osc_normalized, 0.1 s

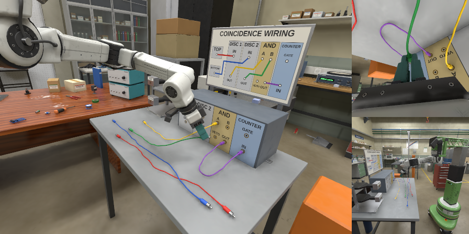R 768 -310 131, 34 -41 -85, 77 64 0, 11. Base. Camera 186 -531 457, 79 48 -39, 54 -84 5

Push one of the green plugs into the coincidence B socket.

[0.058, -0.020, 0.024, 0.000, 0.001, 0.117, 1.00, 0.000, 0.000, 0.000]
